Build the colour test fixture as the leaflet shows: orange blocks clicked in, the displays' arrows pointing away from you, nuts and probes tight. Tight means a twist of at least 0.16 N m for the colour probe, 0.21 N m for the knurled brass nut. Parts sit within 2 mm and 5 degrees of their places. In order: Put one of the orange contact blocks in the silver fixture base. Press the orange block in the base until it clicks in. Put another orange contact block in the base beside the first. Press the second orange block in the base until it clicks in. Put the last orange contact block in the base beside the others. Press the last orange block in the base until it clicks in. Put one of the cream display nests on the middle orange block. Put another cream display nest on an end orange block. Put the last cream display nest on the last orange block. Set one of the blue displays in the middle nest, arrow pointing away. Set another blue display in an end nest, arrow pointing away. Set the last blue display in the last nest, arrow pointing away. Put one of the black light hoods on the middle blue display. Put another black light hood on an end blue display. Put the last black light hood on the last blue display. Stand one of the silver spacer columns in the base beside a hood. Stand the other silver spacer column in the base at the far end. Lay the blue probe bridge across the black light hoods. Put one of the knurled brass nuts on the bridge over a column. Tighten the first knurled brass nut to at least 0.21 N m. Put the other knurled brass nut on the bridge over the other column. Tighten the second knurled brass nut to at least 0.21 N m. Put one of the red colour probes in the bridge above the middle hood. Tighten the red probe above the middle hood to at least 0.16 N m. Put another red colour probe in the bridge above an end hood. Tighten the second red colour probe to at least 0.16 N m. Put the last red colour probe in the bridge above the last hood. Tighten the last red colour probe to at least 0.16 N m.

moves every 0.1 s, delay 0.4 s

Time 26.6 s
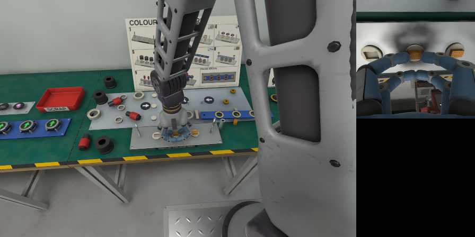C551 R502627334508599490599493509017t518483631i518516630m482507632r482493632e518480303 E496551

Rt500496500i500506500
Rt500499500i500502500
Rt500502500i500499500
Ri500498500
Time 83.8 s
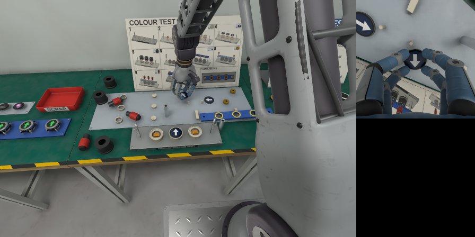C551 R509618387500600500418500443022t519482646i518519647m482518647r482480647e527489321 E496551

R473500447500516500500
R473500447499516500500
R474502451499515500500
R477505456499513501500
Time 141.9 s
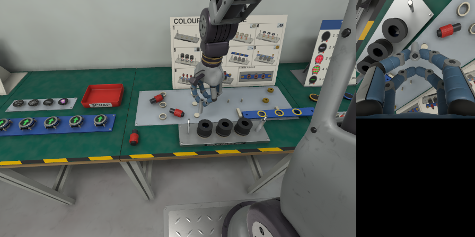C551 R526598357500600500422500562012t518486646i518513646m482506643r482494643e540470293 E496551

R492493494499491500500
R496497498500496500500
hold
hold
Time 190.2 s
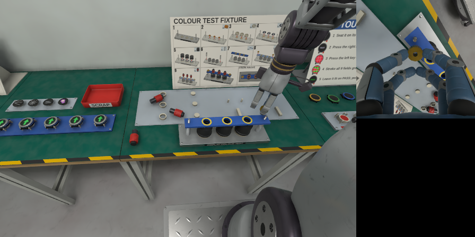C551 R576600348500600500443500418022t518481646i518519647m482507642r482493643e557467286 E496551

R500509500
R500509500
R500505500
hold
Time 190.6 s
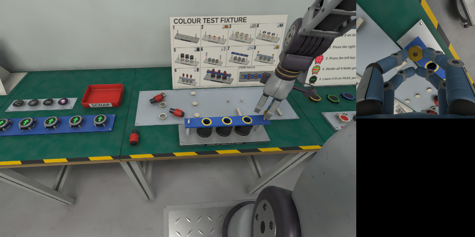C551 R579603345500600499443500418022t518481646i518519647m482507642r482493643e559468287 E496551

hold
R503500503501524500500
R506500505501549500500
R508500505500558501500
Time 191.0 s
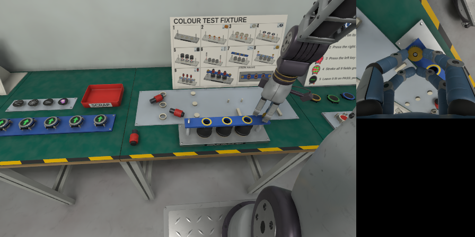C551 R579606345500600499443500418022t518481646i518519647m482507642r482493643e560469290 E496551

R508500504500558501500
R508500502500558500500
R509500500500559500500
R509500498500559500500
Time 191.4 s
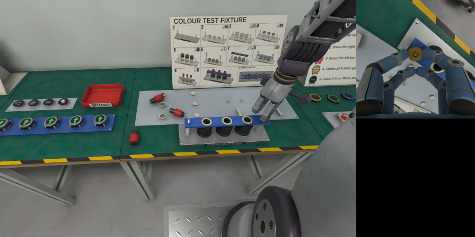C551 R580606347500600500418500443022t518481646i518519647m482507642r482493643e561469291 E496551

R508500496500558500500
R506500494500558500500
R505500493500559500500
R503500492500559500500
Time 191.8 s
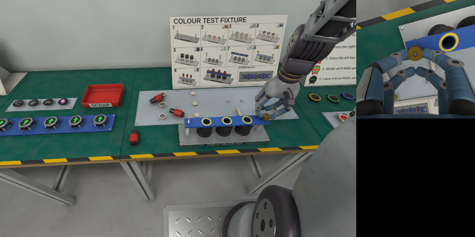C551 R584606347500600500408500538022t518481646i518519647m482507642r482493643e563470291 E496551

R501500492500559500500
R500500492500558500500
R498500492500558500500
R496500493501559500500
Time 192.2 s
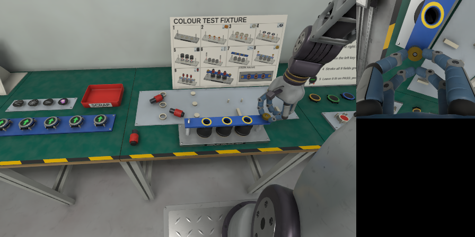C551 R587606345500600500460500592022t518480646i518519647m482507642r482493643e563470290 E496551

R494500494501559500500
R493500495500559501500
R492500497500559501500
R491500499500558500500
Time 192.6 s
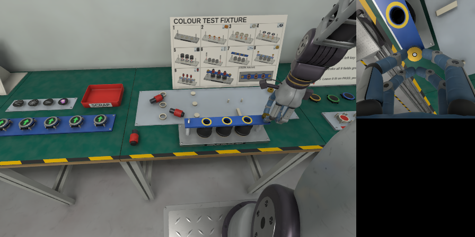C551 R587607341500600500545500589022t518480646i518518647m482507642r482493643e563469288 E496551

R491500501500558500500
R492500503500559500500
R492500505500559500500
R493500506500558500500
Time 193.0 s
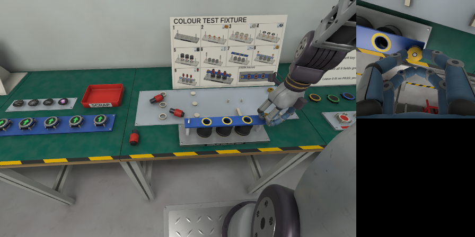C551 R584607339500600500598500521022t518480646i518518647m482507642r482493643e562468286 E496551

R495500508500558500500
R496500509500559500500
R498500509501556500500t500508498i500490497
R499500506501538500500t500502499i500496499m500499500
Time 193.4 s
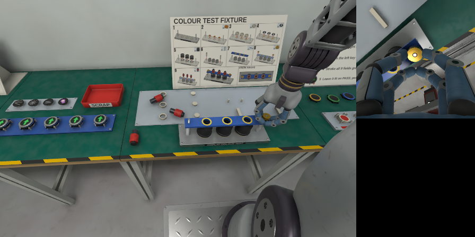C551 R580607340500600500572500430022t518480646i518518647m482507642r482493643e560468287 E496551

Rt500499500i500499500m500501500r500499500
R501500498500482500500t500499500i500500499
R502500494500455500500t500499500i500501500m500501500r500498500
R503499492500443500500t500499500m500502500
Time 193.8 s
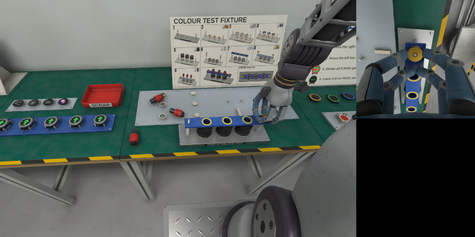C551 R578607343500600500504500400023t518480646i518519647m482507642r482493643e560468288 E496551

R504499493500441499500t500497500i500502500m500503500r500497500
R506500494500440499500m500503500
R507500495500440500500
R508500496499441500500t500501500m500505502r500495502
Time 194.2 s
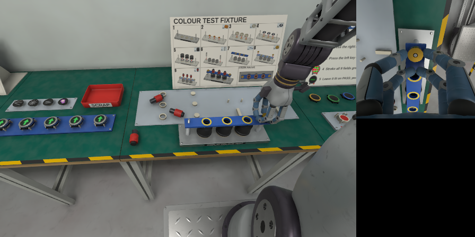C551 R579607342500600500523500403026t518479646i518521647m482508643r482492643e560468288 E496551

R508500498500441500500m500509503r500491503
R509500501500441500500m500510503r500491503
R509500502500441499500r500493502
R508500505500440499500m500505501r500495501
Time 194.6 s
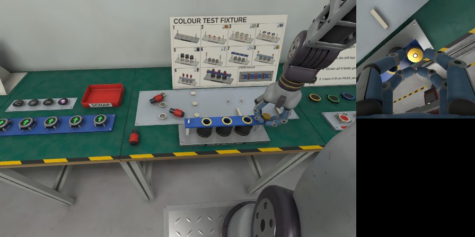C551 R581606339500600500590500457031t518476646i518523647m482511643r482489643e560468286 E496551

R507500506500440500500
R505501507500441500500
R504500508500441500500
R501500509500441500500
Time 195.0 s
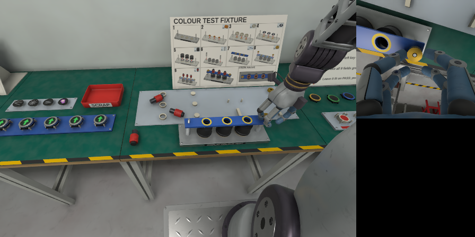C551 R585606339500600500585500553030t518477646i518523647m482520646r482480646e562468287 E496551

R499500509500441499500
R498500509500440499500
R496500508500440500500
R494500506500441500500
